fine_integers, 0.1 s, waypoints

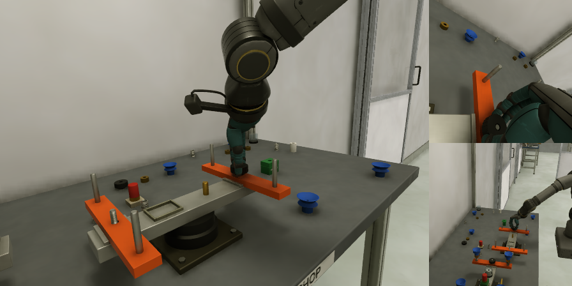R 471 118 95, 0 1 -100, 74 -68 -1, 24, tips 13 21 104, 18 57 105, 3 58 105. Base. Camera 159 423 247, 76 -61 -23, -64 -77 -6
47096,11789,9483,-28620,-12600,-37,2352,1321,2119,10430,1840,5704,10520,336,5758,10504,0,0,0

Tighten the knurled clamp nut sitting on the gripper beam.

47204,11672,9456,-31433,-1,53,892,1447,3666,9932,1761,4738,10270,349,5203,10300,8,7,0
